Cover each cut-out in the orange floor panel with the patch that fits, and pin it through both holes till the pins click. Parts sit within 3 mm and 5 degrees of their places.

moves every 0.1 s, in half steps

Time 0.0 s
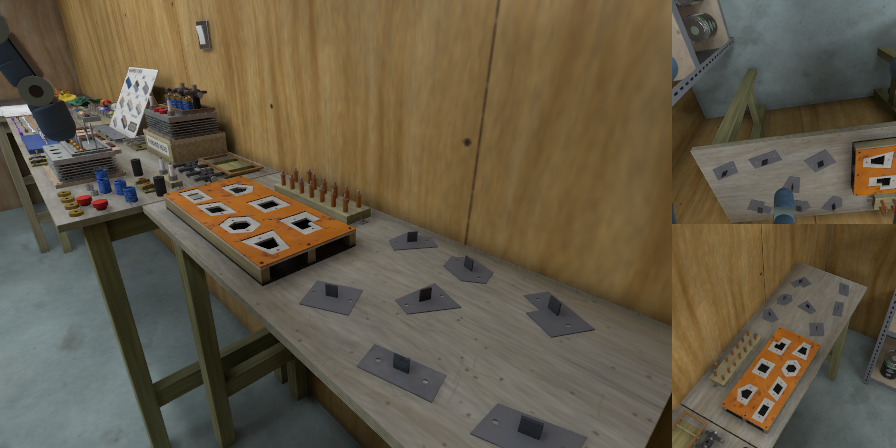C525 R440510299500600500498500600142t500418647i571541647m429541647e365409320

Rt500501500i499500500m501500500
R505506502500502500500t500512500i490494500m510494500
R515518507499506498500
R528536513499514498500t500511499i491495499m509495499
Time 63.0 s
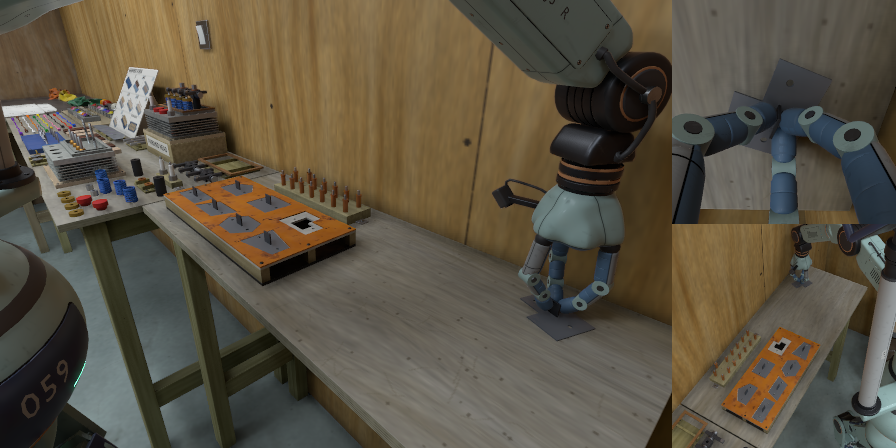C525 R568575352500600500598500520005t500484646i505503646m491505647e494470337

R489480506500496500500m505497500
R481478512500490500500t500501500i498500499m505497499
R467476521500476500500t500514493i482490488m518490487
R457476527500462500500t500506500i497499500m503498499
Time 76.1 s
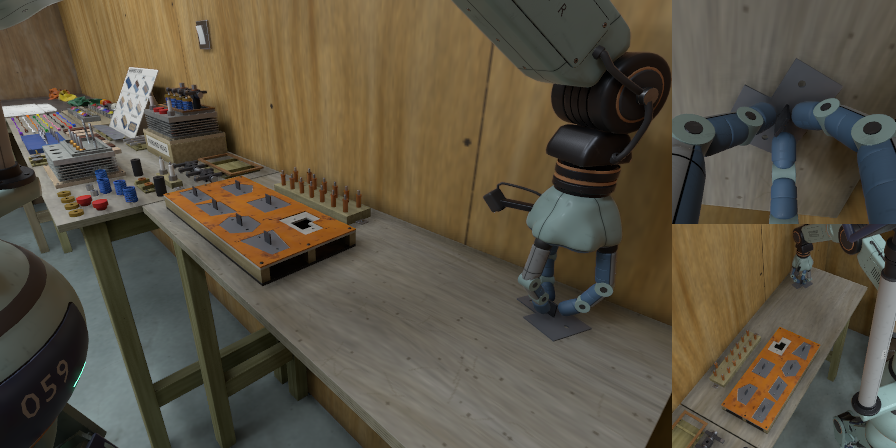C525 R566576351499600500594501534014t500485646i513507646m487508646e494468336

Rt500504500i496498500m503498500
Rt500505500i495498500m504498500
Ri496498500m504498500
Rt500501500i496497500m504498500
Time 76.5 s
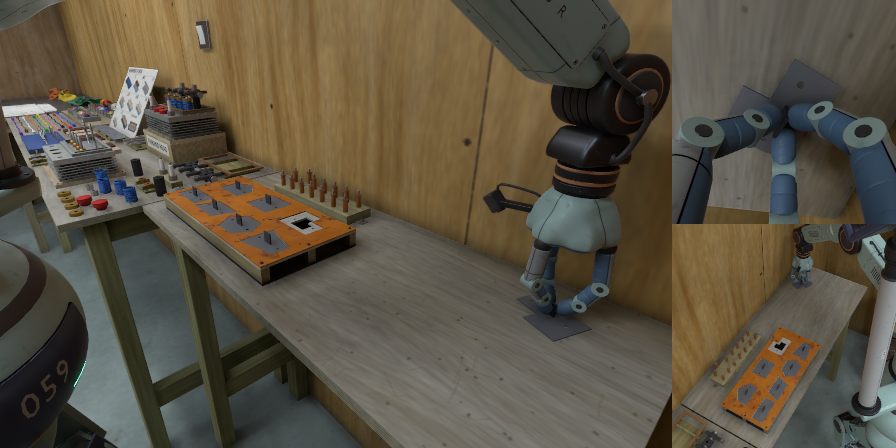C525 R566576351500600500594500534007t500490647i510506647m489506647e494468336

Rt500507496i491494494m509495494
Rt500519488i477486482m523487483
Rt500529479i467481468m531481470
Rt500530478i468480468m530480470
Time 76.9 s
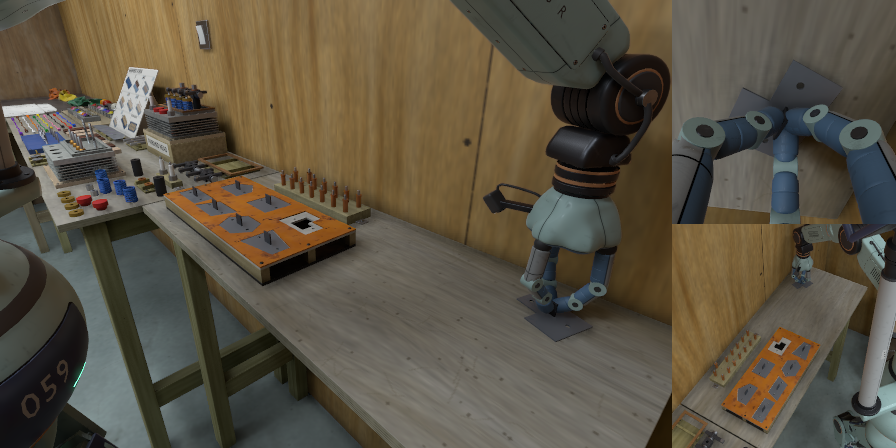C525 R566576351499600500594501534000t500492645i506504645m495505644e494469336

R500498500
R500492500t500528479
R496486501m528480471
R489480506500498500500
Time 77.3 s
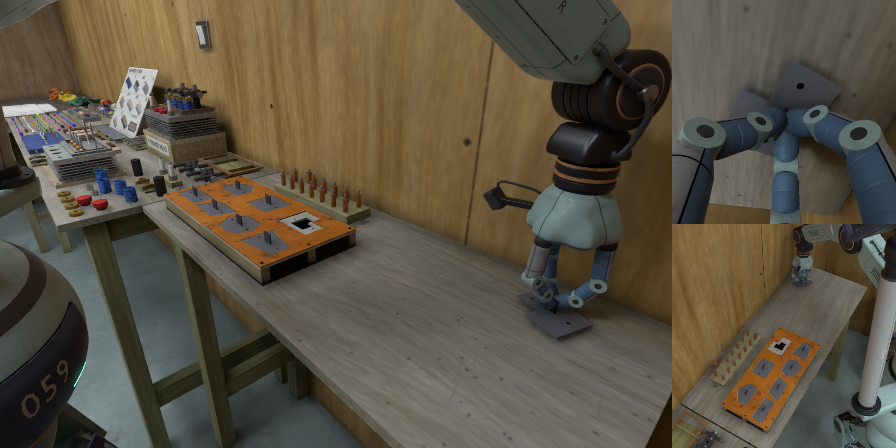C525 R566575351499600500594500534000t500493645i505504645m495505644e493467336

R482476513500492500500
R469476520500476500500
R461476527500462500500
R454478532500448500500
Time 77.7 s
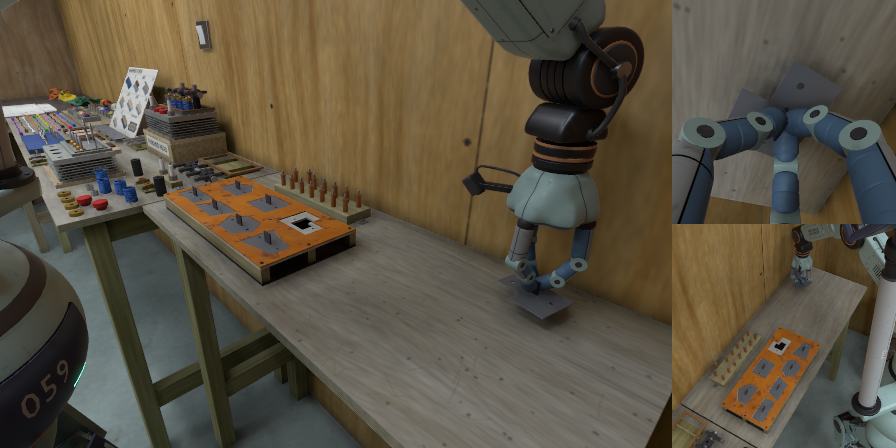C525 R561570355500600500589500546000t500493645i505504645m495505644e489459338

R451480534500440500500i470479469m528479472
R449484534500436500500
R446486533500434500500
R446488533499434503500
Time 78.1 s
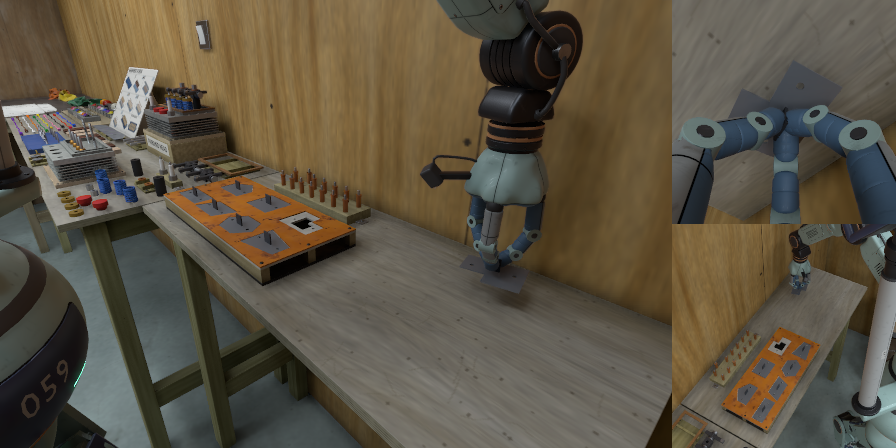C525 R549566363501600500555499584000t500492645i505504645m495505644e484450341

R449488534499434503500
R450488536500434500500m527478472
R449490534500436500500
R447490535500436500500
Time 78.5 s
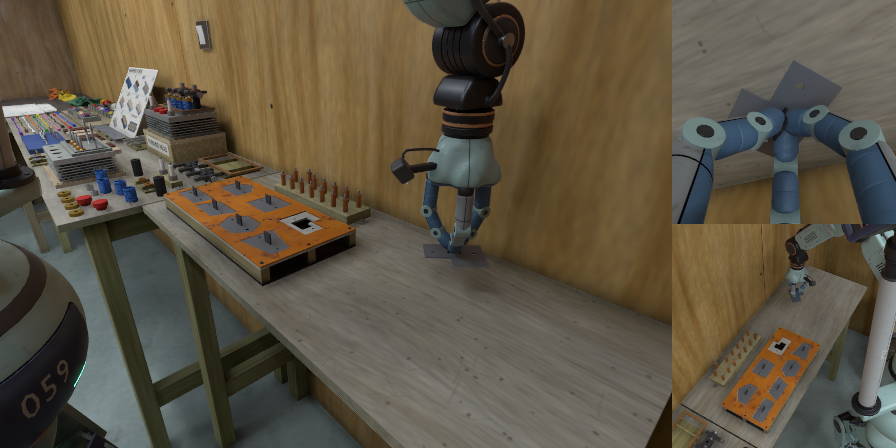C525 R538564371500600500508500600000t500492645i505504645m495504644e478443345

R449492534500434500500
R449492534499434503500i471478470m526478473
R447492535499436503500
R447494535500436500500
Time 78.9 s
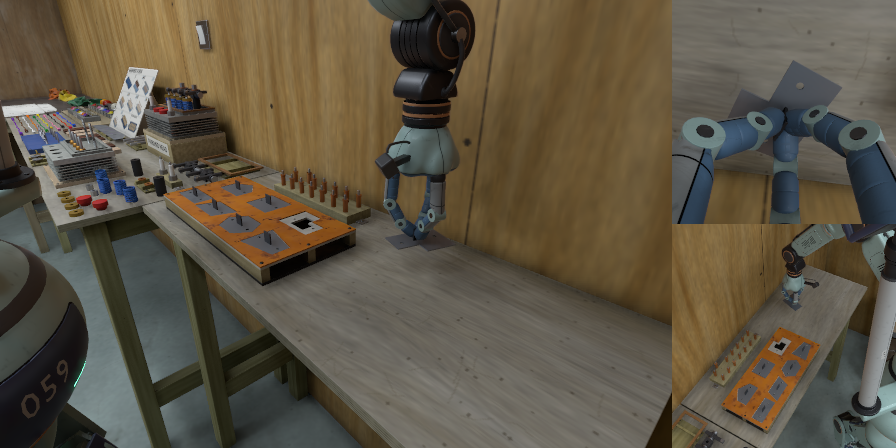C525 R528562377500600500466500594000t500492645i505504645m495504644e472438348

R447494535500434500500
R447496535501434502500
R449496534501436502500
R449496534500434500500
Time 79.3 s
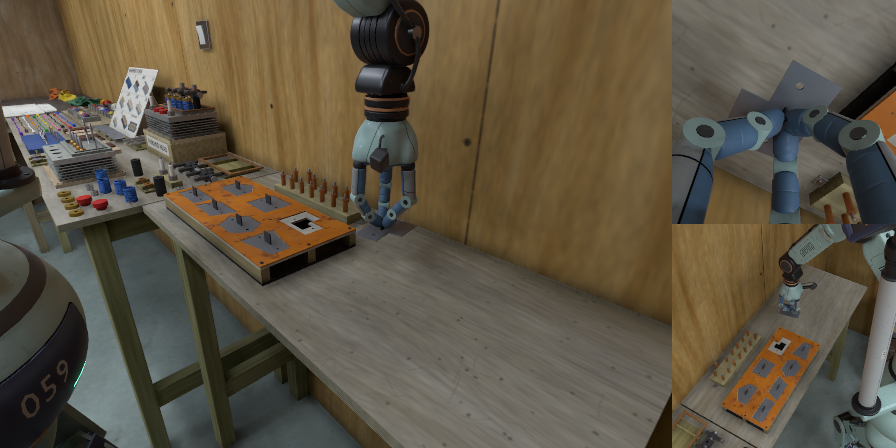C525 R515561386500600500421500562000t500492645i505504645m495504644e467434352

R447496535500434500500
R447498535500436500500
R447500535500436500500
R447500535501434502500t501529478i472478470m525478474
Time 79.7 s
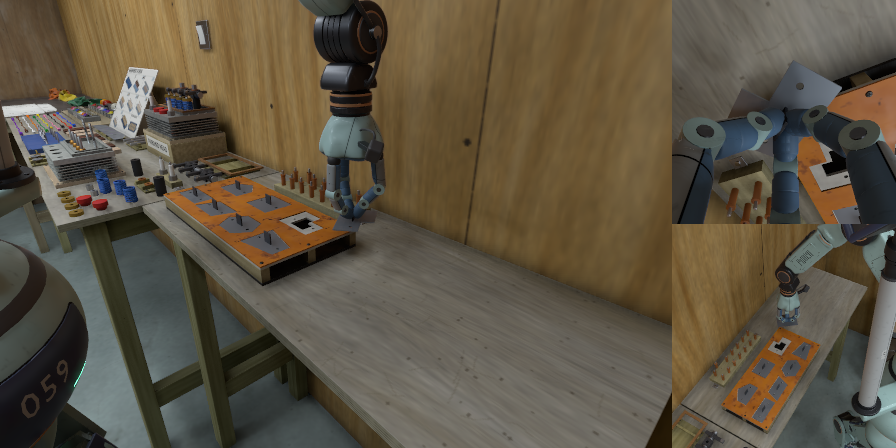C525 R503561393500600500401500517000t500492645i505504645m495504644e462431356

R447500535501434502500
R449502534500436500500
R449504534500436500500
R450508532500438500500
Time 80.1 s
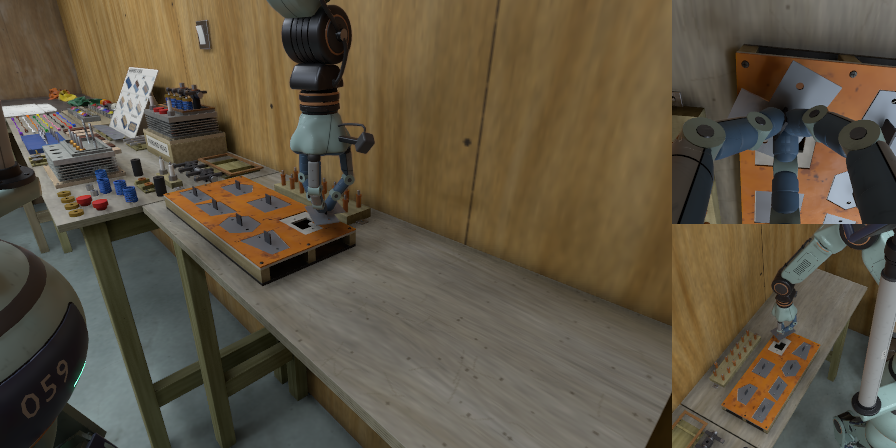C525 R492561401500600500405500468000t500492645i505504645m495504644e457430360

R454512530500442500500
R462516525501456502500i472478471m524477475
R473520519501470502500
R486518509502486499500
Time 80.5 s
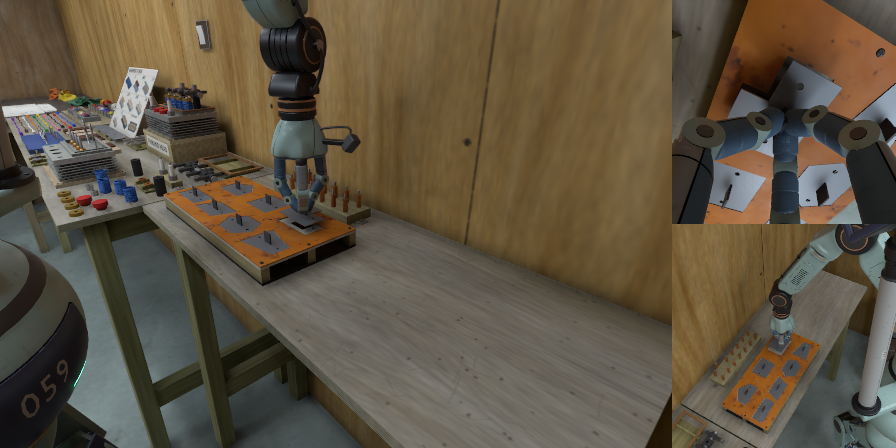C525 R484565406500600500422500438000t500492645i505504645m495504644e455431365

R495514504502496499500
R500508500
hold
R500500500500500500500
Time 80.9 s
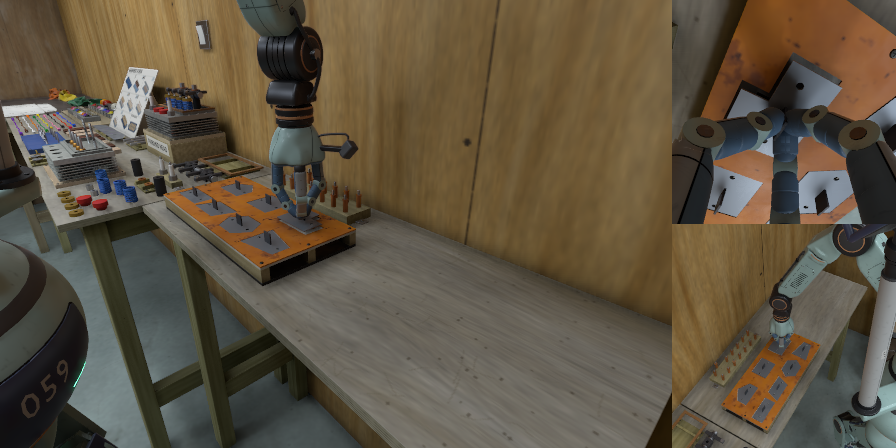C525 R483567407500600500423500436000t500492645i505504645m495504644e456432366

hold
Rt501529477i473478471m523477475
hold
R502500499
R504502499
R504504499t501529477i473477472m522477476
R502506499
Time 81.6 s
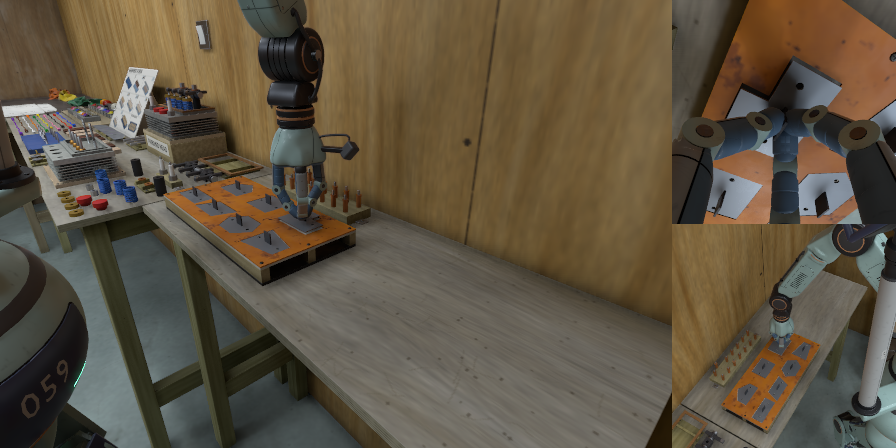C525 R484567407500600500423500436000t500492645i505504645m495504644e456433366

R500506500
R500508500
R500506500
hold
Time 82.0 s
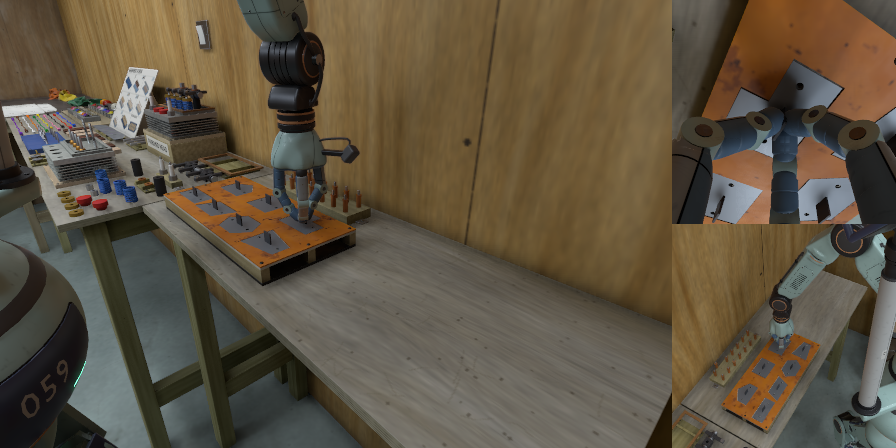C525 R484569407500600500423500436000t500492645i505504644m495504644e457433366

Rt501530477i474478472m522477477
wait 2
Rt500516490i485488488m513489490
R500500500t500499500i499500500m501500500
R500498500t500498500i502501500m498501500
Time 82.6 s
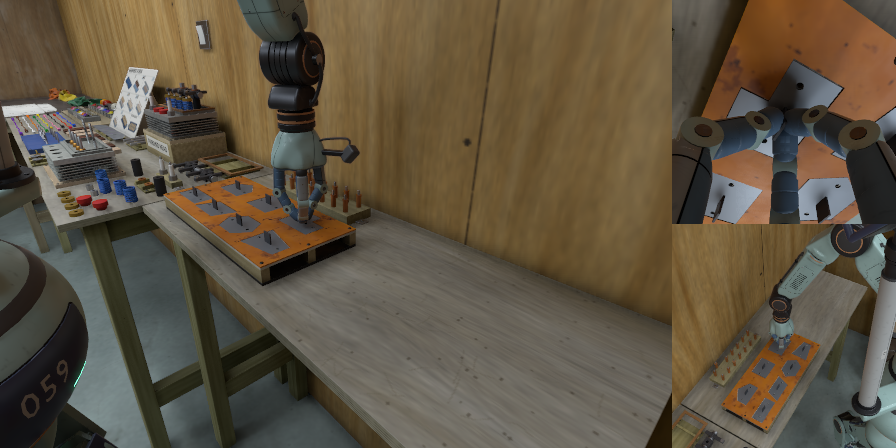C525 R484569407500600500423500436000t500491645i506504645m494504644e457433366

R500496500t500496500i503502500m497502500
R500482500t500493500i507504500m493503500
R499466503t500491500i508504501m492503501
R494452524500502500500t500494501i507503501m493503502
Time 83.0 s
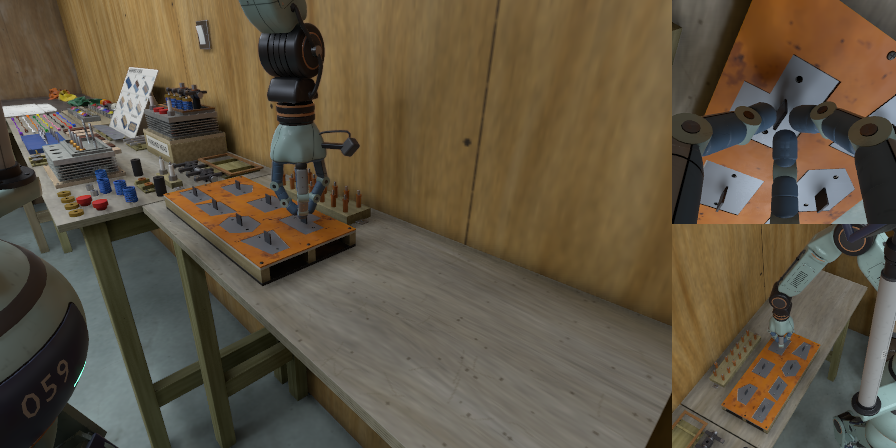C525 R484565407500600500423500436013t500483646i512508645m488507645e455431365

R488444547500506500500i505502501m495502502
R481452574500512500500
R475466593500518500500
R474480602500522500500m499501500
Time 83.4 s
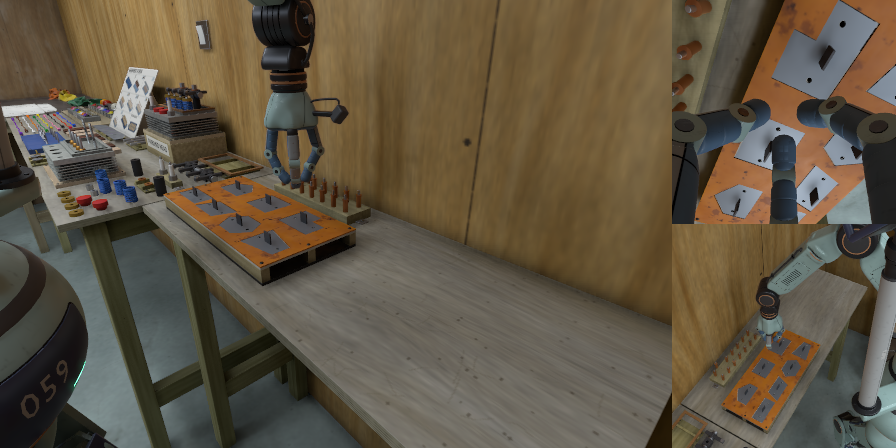C525 R480555421500600500418500443022t500481646i516510646m484509647e450430368

R473486604501526502500
R474494602501528502500
R475500604500528500500
R473506604500528500500
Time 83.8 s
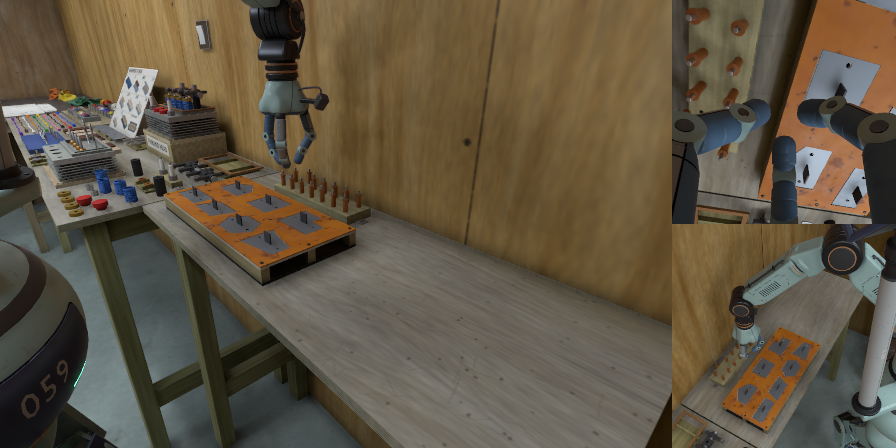C525 R474553444500600499408500461023t500481647i517510646m483510646e447438380

R474510602502526499500
R477520596502526499500
R479528585503522501500
R485532557503516501500
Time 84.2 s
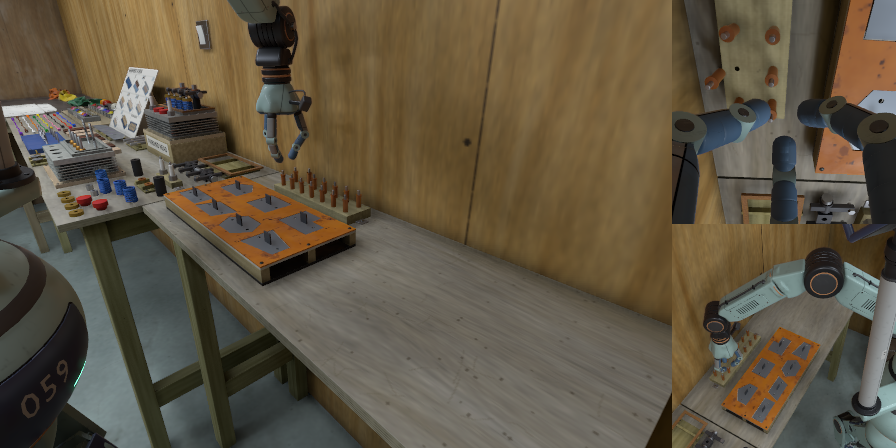C525 R469557465500600499402500479023t500481647i517510646m483510646e444452393

R492528531502510499500
R498516511
hold
hold
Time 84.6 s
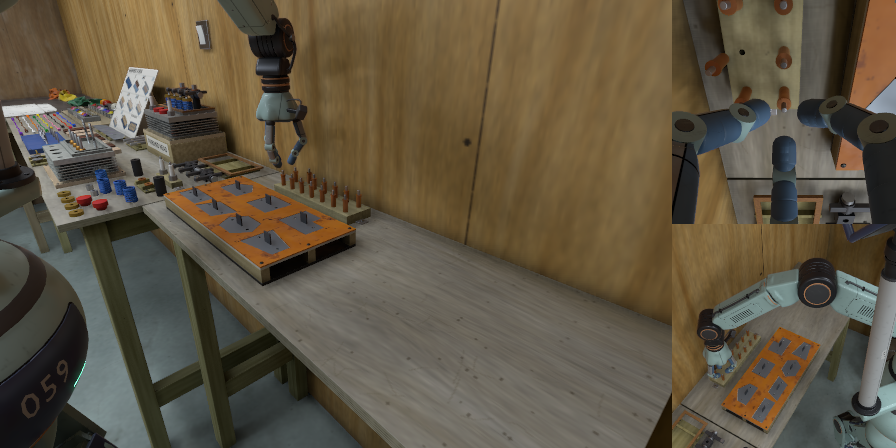C525 R468561469500600500401500483023t500481647i517510646m483510646e443456396

hold
R500512500
R501524502
R501534502
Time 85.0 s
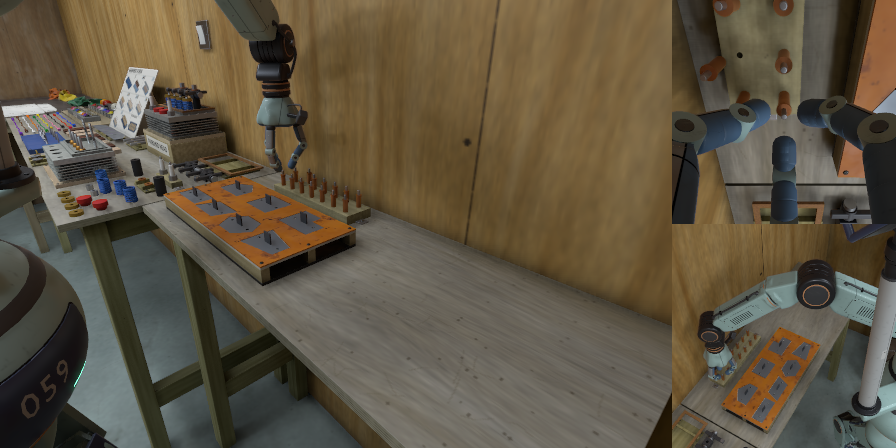C525 R468564469500600500401500483023t500481647i517510646m483510646e444458397

R500538500t500505500i496498500m504498500
R500534500
R500524500t500505500i496498500m504497500
R502510499t500505500i496497500m504497500
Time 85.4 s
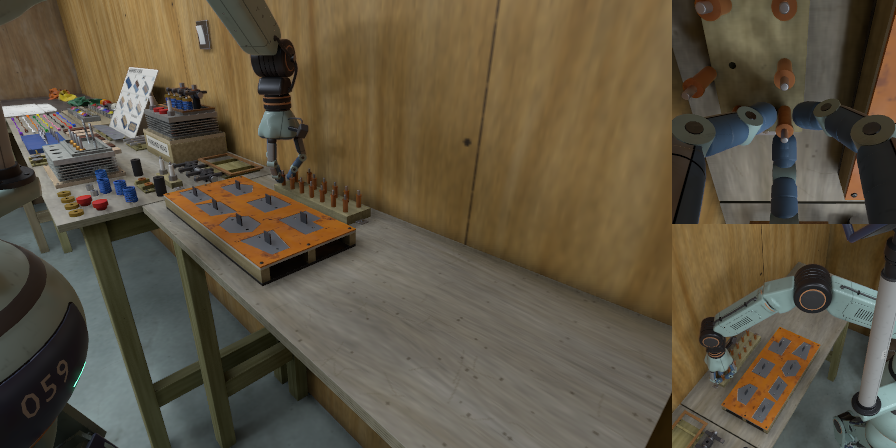C525 R468570469500600500401500483015t500485647i513508646m487508647e444462399

Rt500505500i496497500m504497500
R500500500t500505500i496497500m504498500
Rt500505500i496498500m505497500
Rt500506497i492496496m508495496
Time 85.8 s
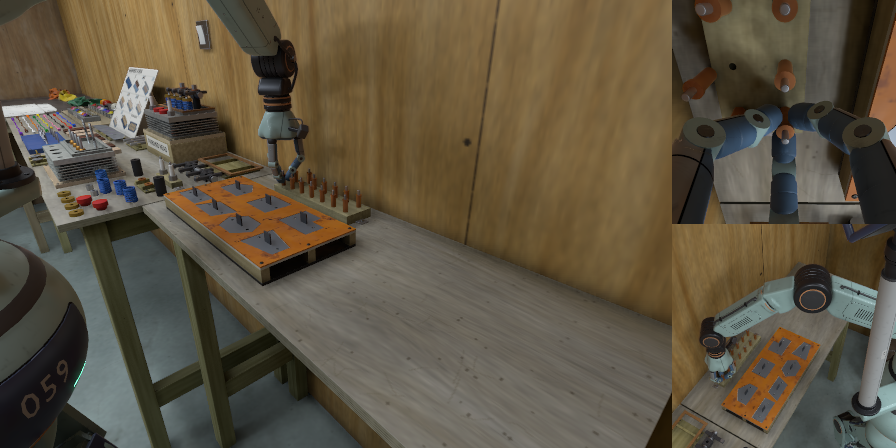C525 R468570469500600500401500483007t500490647i510506647m489506648e444462399

Rt500517489i478487484m523487483
R500500500t500527480i467481469m534481468
R500484500t500529478i465480465m536480464
R497464499t500527480m535480466
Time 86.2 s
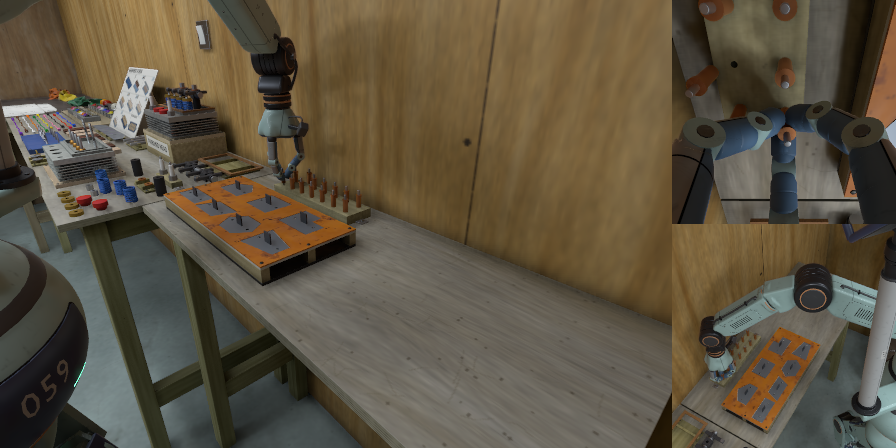C525 R468569469500600500401500483003t500492645i509504646m491505646e444461398

R487446494i465481467
R472440487
R442450477
R413464467
